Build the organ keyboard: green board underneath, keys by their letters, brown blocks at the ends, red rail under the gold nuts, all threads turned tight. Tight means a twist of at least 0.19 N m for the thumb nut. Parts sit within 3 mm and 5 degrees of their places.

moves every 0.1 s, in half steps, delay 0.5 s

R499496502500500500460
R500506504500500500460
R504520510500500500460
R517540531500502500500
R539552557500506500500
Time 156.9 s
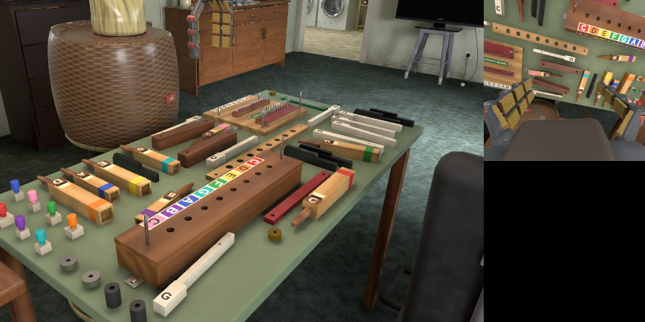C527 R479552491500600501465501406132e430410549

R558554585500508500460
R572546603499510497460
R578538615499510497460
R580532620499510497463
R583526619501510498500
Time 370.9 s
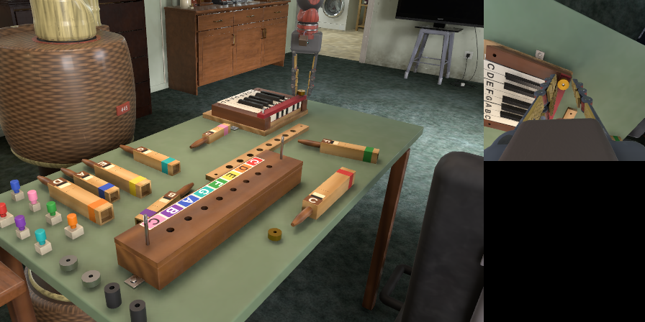C527 R547597580500600500600500499033e466460566

R496496498500426500500
R498496499500468500500
hold
hold
hold
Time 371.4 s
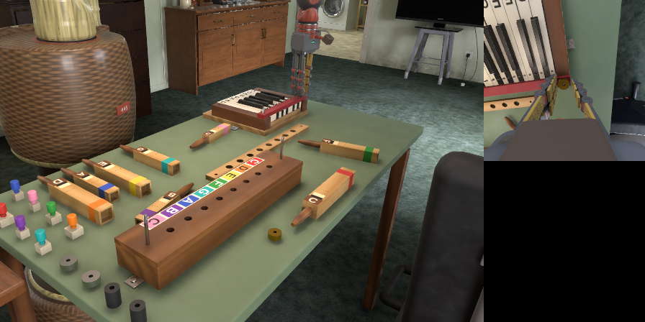C527 R547597580500600500551500586033e466460566

hold
hold
hold
hold
R498496499501548498500
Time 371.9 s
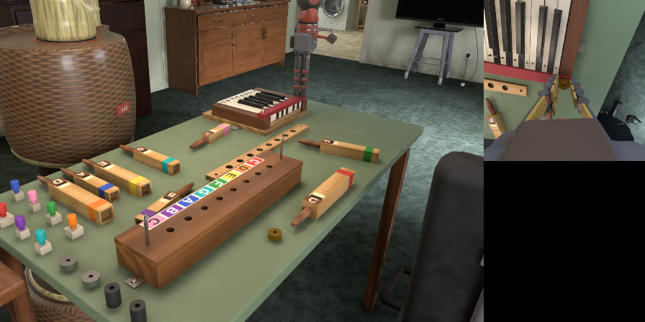C527 R547597580500600500539500592023e466460566

R498496499501596498500
R498496499503620499500
R498496499503620499500
R498496499503622499500
R499496497503622499500
R499496497503622499500
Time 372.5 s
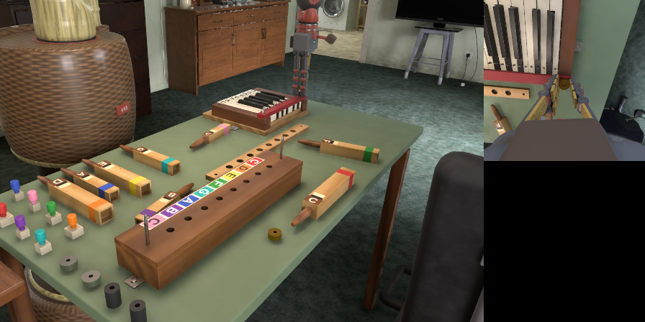C527 R547597580500600500557500582023e466460567

R499496497501622498500
R499496497501622498500
R499496497501622498500
R499496497501622498500
R499496497501622498500
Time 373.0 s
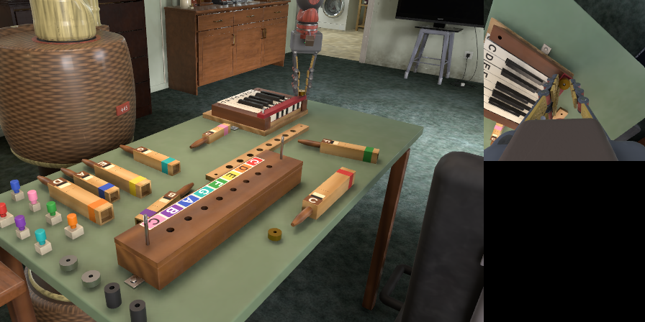C527 R547597580500600500598500481023e466460566

R499496497501622498500
R497496497501622498500
R497496497501622498500
R497496497501622498500
R497496497501622498500
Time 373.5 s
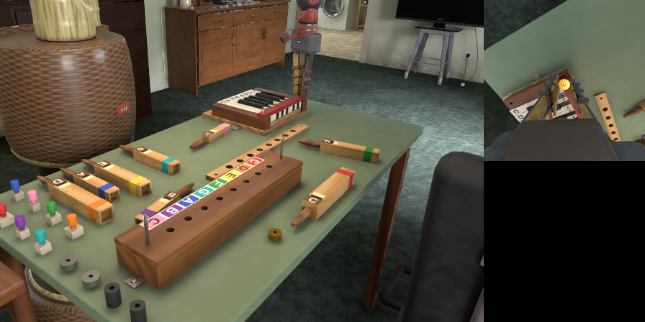C527 R547597580499600500532500405023e466460566

R497496497501622498500
R497496497501622498500
R496496498501622498500
R496496498501622498500
R496496498501622498500
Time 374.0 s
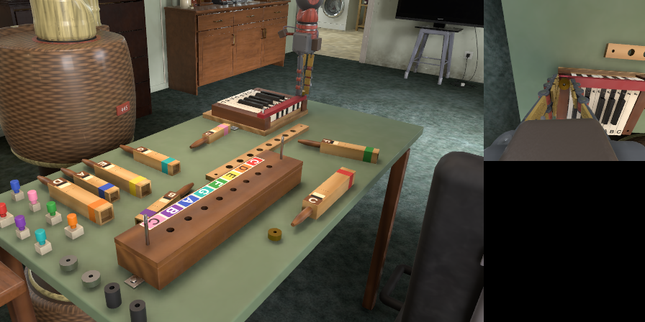C527 R547597580499600500441499419023e466460566

R496496498501622498500
R496496498501622498500
R496496498501622498500
R496496498501614498510
R496496498500574500500
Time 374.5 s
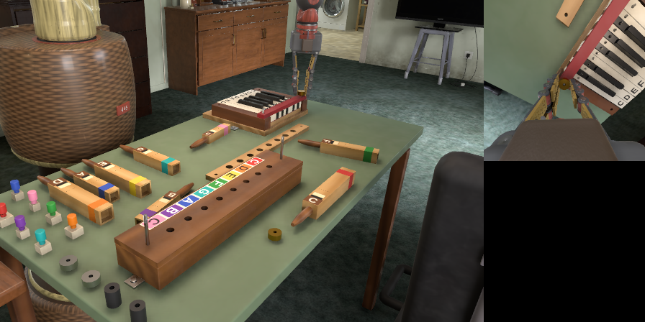C527 R547597580500600500402500522023e466460566

R496496498500530500500
hold
hold
hold
R498496499500492500500
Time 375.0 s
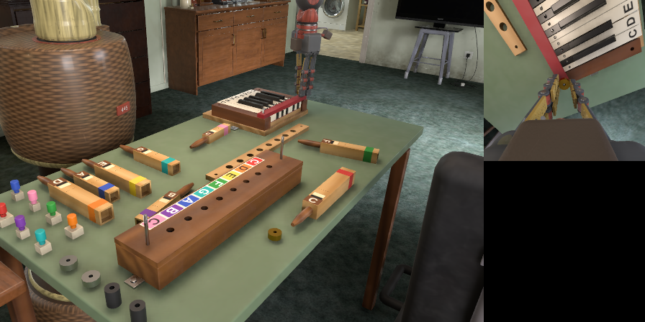C527 R547597580500600500460500592023e466460566

R498496499500454500500
R496496498500410500500
R496496498500384500500
R496496498500380500500
R496494498498378499500
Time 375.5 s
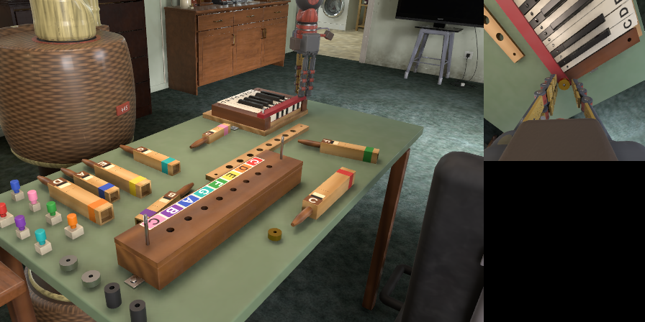C527 R547597580500600500462500593033e466460566

R496496498498378499500
R496496498500378500500
R497496497500378500500
R500496496500378500500
R499496497498380499500
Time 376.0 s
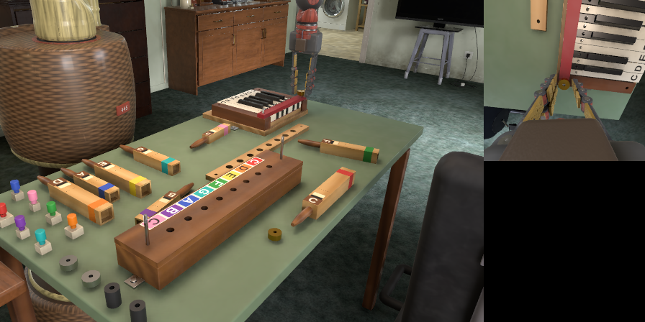C527 R547597580500600500403500525033e466459566

R499496497498380499500
R498496499498378499500
R498496499499378502500
R498496499499378502500
R499496497498378499500
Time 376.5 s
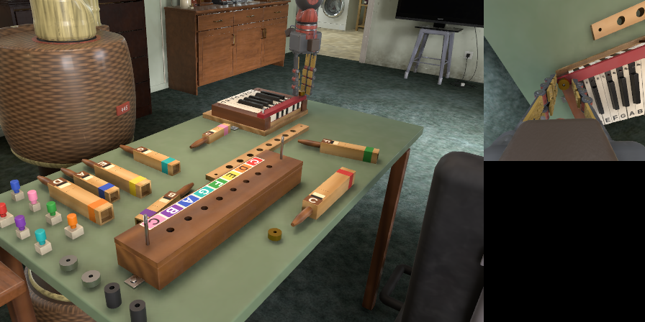C527 R547597580500600500431500428033e466459566

R499496497498378499500
R498494499500380500500
R499494502500380500500
R498496499500378500500
R497496501498378499500
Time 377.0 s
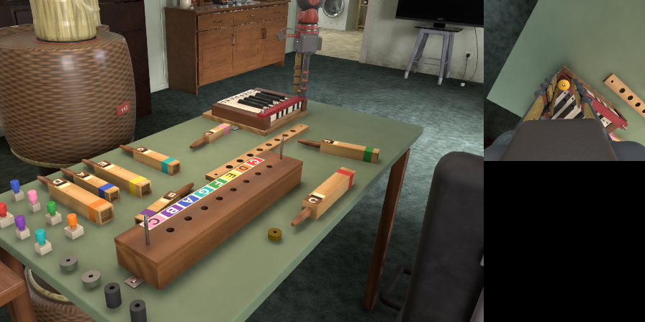C527 R547597580500600500519500402033e466460566

R498496499498378499500
R497496501498378499500
R496496500500378500500
R497496501500380500500
R497496501500380500500
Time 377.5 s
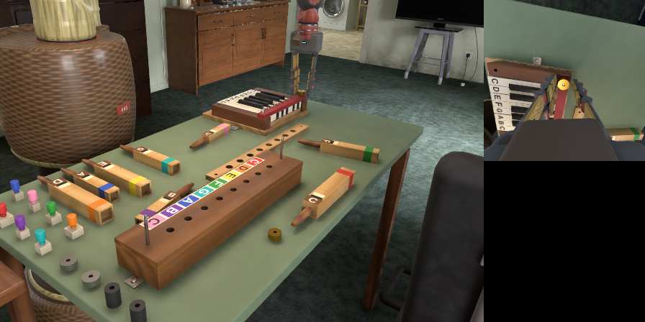C527 R547597580500600500595500468033e466460566

R496496500498386499482
R496496500498424499500
hold
hold
hold
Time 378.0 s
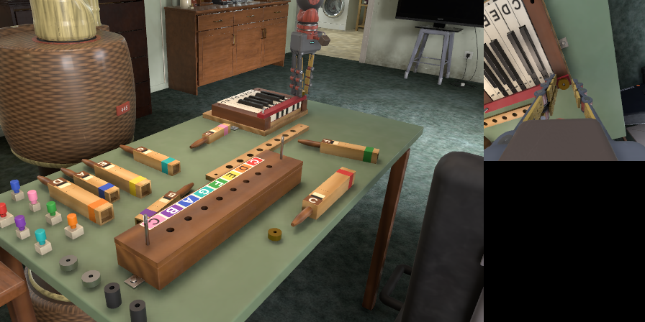C527 R547597580500600500567500574033e466460566

hold
hold
hold
hold
hold
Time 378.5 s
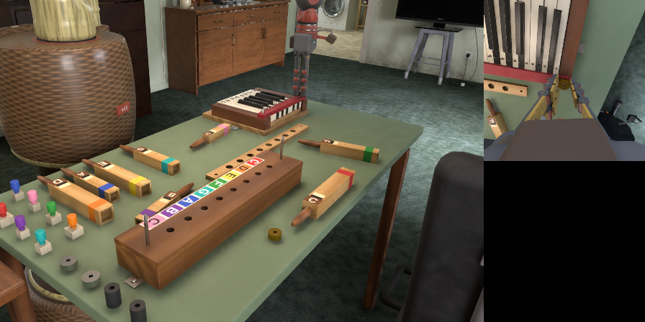C527 R547597580500600500539500592024e466460567

R498496499503546499500
R500496500503592499500
R500496500503618499500
R500496500503620499500
R501496498503622499500
R501496498503622499500
R499496497501622498500
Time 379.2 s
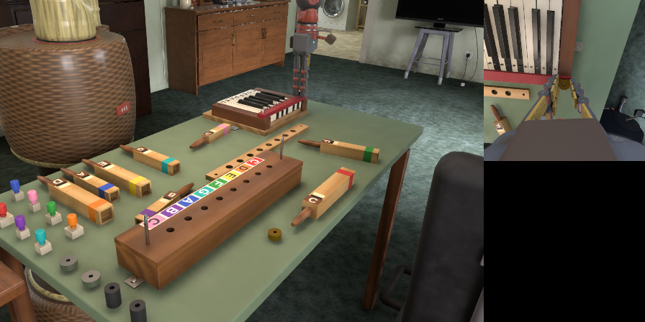C527 R547597580500600500564500576023e466460566

R499496497501620498500
R499496497501620498500
R499496497501622498500
R499496497501622498500
R499496497501622498500
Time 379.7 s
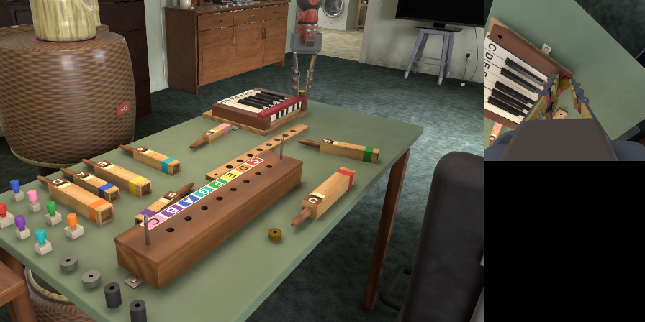C527 R547597580500600500599500483023e466460566

R497496497501620498500
R497496497501620498500
R497496497501622498500
R497496497501622498500
R497496497501622498500
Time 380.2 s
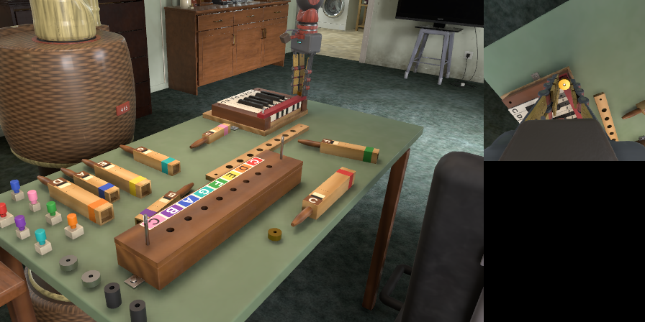C527 R547597580499600500544500410023e466460566

R497496497501620498500
R496496498501620498500
R496496498501618498500
R496496498501604498500
R494496498501586498500
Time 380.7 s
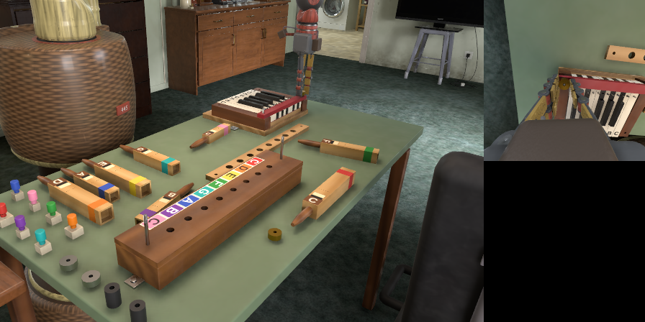C527 R547597580499600500436499423023e466460566

R494494498501570498500
R496494498501560498500
R494494498500550500500
R494494498500540500500
R494494498500532500500
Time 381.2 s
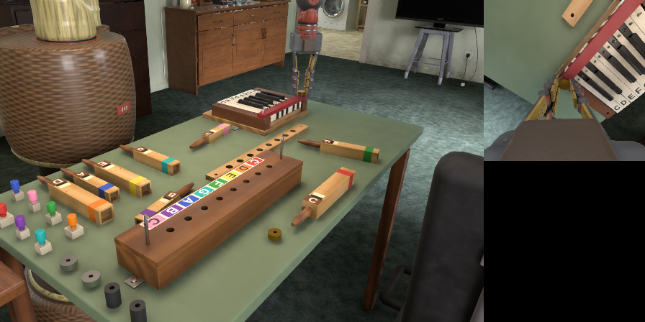C527 R547597580500600500400500505023e466460566

R494496498500524500500
R496496498500516500500
R497496501500510500500
hold
R498496499502504501500
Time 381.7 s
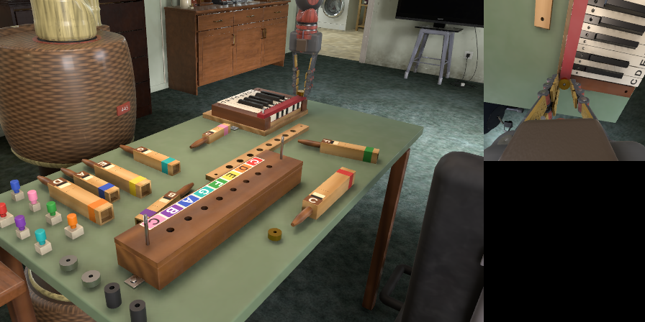C527 R547597580500600500410500544024e466459566

Re500520500
hold
hold
hold
R497496501500500500510
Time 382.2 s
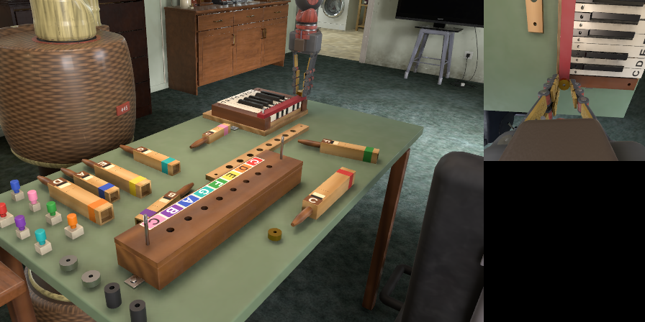C527 R547597580500600500414500551023e466459567

hold
hold
hold
R496496498
hold
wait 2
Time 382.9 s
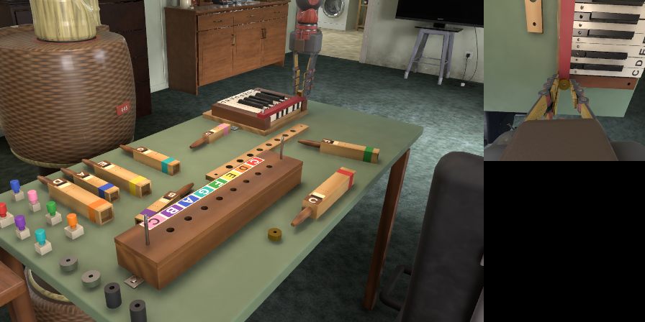C527 R547597580500600500414500551024e466460566

hold
R498496499500500500477
hold
hold
hold
hold
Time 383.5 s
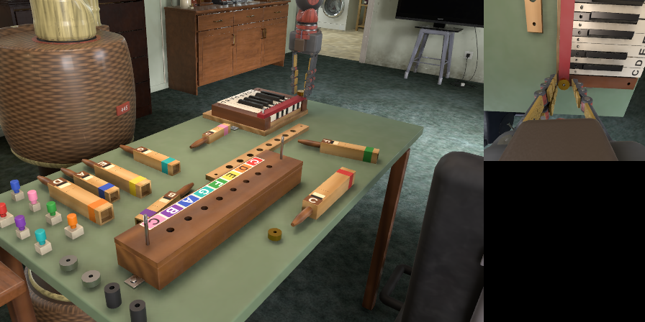C527 R547597580500600500414500551033e466460566

hold
hold
hold
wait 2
R496496498501502498500
R496496498501504498500
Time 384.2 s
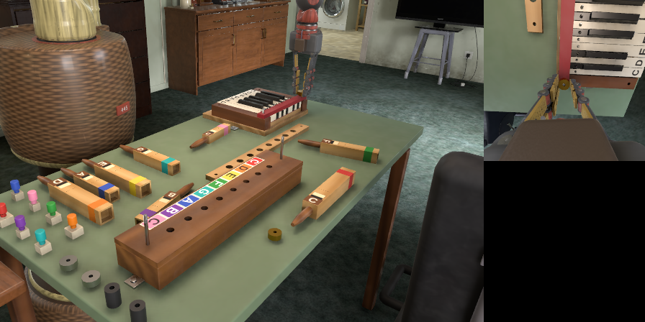C527 R547597580500600500414500551024e466460566

R496496498500514500500
R498496499500524500500
R498496499500530500500
R498496499500526500500
R498496499500520500500
R498496499500514500500
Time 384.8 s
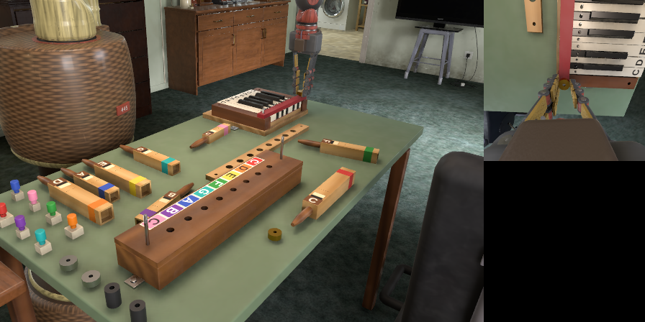C527 R547597580500600500415500553023e466460566

R496496498501510498500
hold
hold
R496496498500502500510
hold
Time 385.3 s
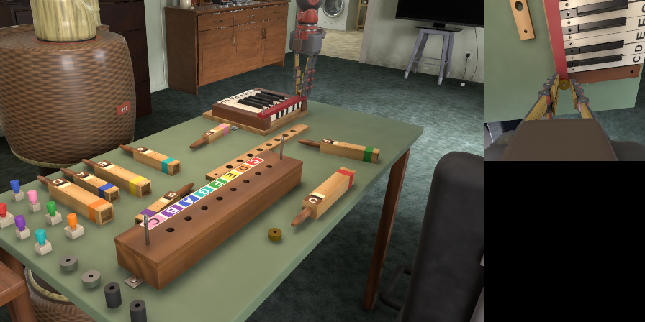C527 R547597580499600500426500567023e466460566

hold
hold
hold
hold
hold
hold
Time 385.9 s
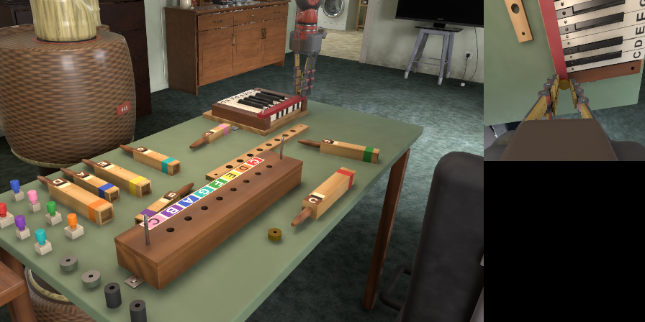C527 R547597580500600501429500571023e466460566

R498480499
R496462494
R492440468
R482432434500500500538
R477436395500502500500
R472450374
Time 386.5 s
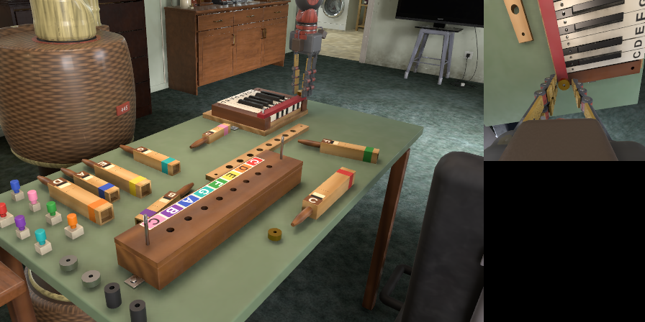C527 R547597580500600500430500571033e466460566

R471466362499502502500
R470474360
R468482359497502501500
R468484359497502501500
R468486359497502501500
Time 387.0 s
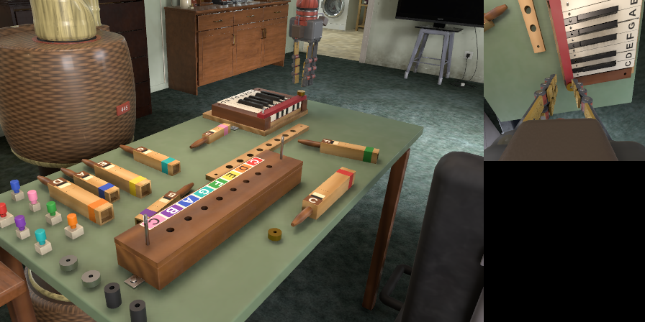C527 R544585569501600501430500571034e460450560

R470488358
R468492359500504500500
R468496359
R468496359497502501500
R470498358497502501500
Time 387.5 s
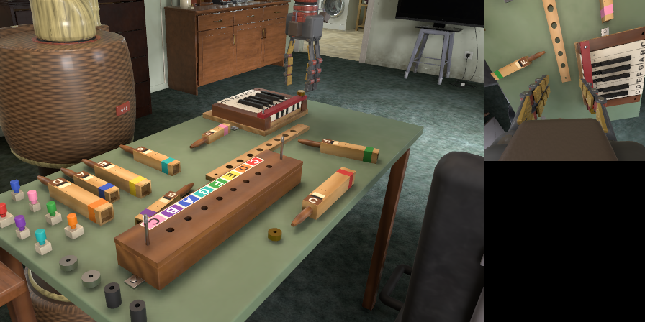C527 R537579530500600501431500572071e454443539

R470500360
R468504359498502499500
R468504359498502499500
R468508359
R470512360497502501500
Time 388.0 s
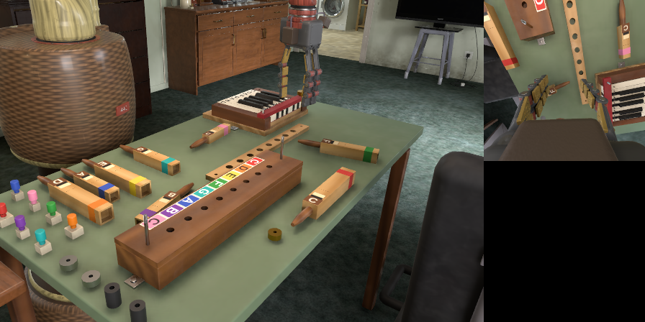C527 R531577495500600501433499574071e451444521

R470516360
R469520361498504499500
R470522364498504499500
R471530367
R471540371
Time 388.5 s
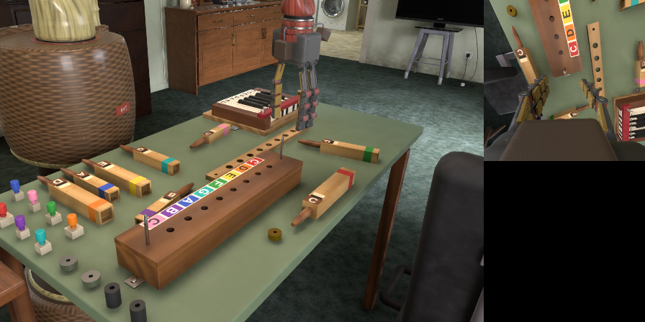C527 R525579462500600501434499575071e449450506

R474552385496502498500
R480558407
R488552445
R495538476
R499518497
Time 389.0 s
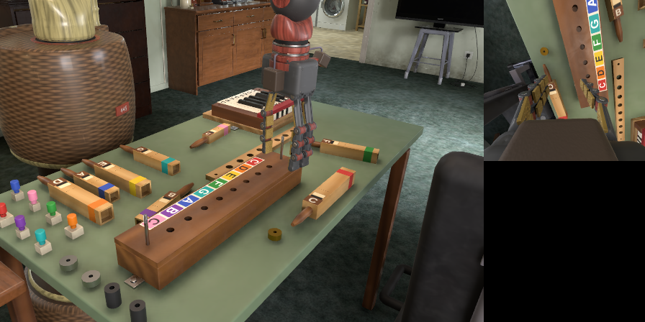C527 R518585427500600501435499576071e447465487

R500504504
hold
hold
hold
hold
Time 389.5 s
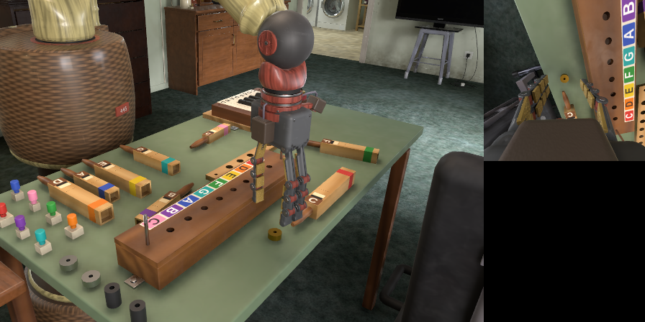C527 R514599406500600501436500577071e447484474

hold
R500494506
R499494508
hold
hold
hold
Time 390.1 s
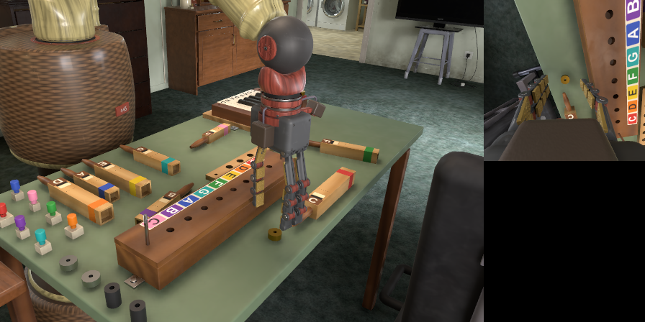C527 R514600406500600500436500577071e447484475

R502502505500502500462
R504508506
R505514509
R504518506
R500526506
R498530504
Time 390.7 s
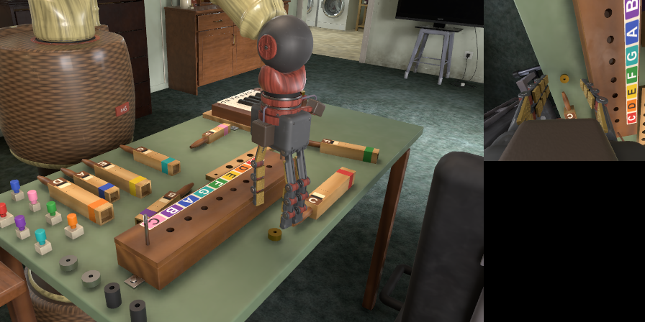C527 R515600407500600500436500577071e447484475

R497532503
R498532504
R498526504
R499518502
R497508503
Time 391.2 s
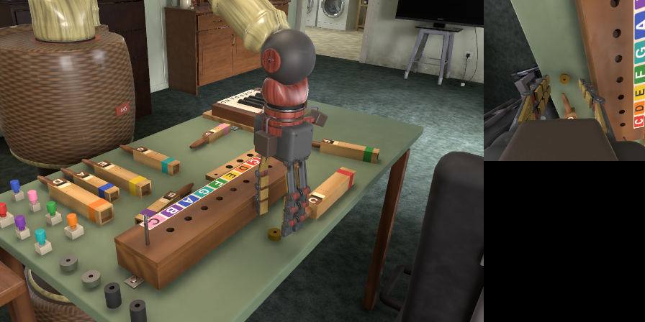C527 R516606408500600500437500577057e448489475

hold
hold
R498496504500500500484
hold
hold
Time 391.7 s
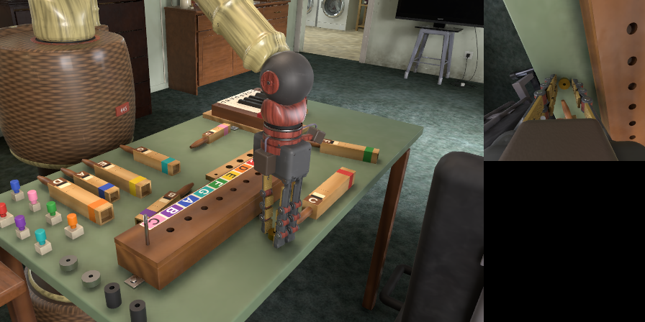C527 R516613408500600500437500577033e449494474

hold
hold
hold
hold
hold
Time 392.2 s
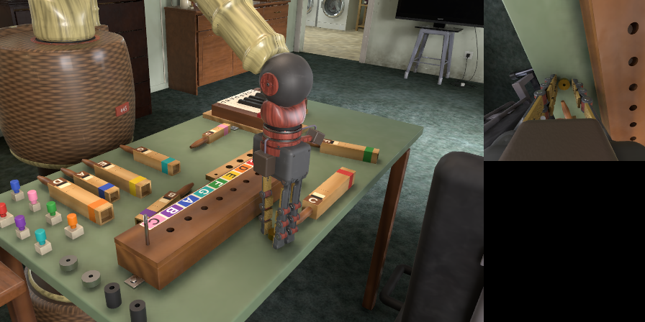C527 R516613408500600500437500577033e449494474

R499494502500500500493
hold
R498494504500500500504
R497496503
hold
hold
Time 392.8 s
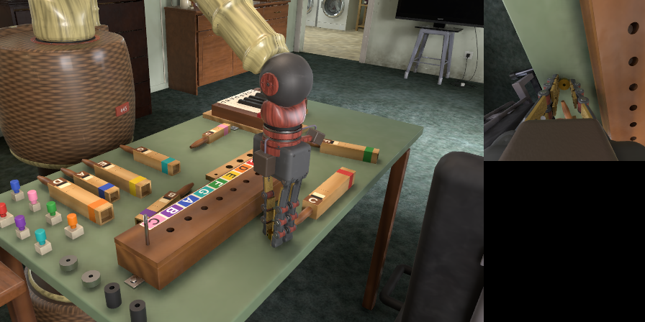C527 R516613408500600500437500577023e449494474

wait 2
R498480504
R498462506500498500500
R499428508498494499500
R498406521500486500500
R500396552500464500500
R501404587499438502500
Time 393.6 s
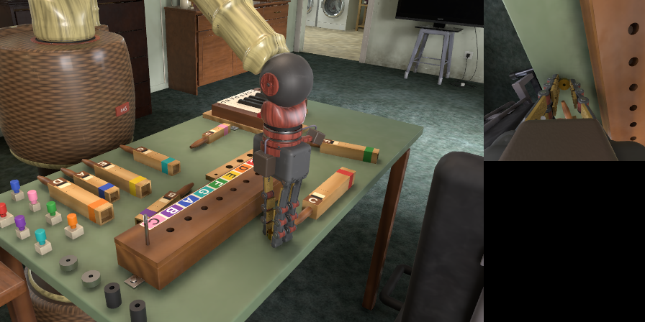C527 R516613408500600501437500577023e449494474

R502422616499418502500
R503436627501408503500
R500454634503402503500
R501464637501398503500
R501472639501396503500
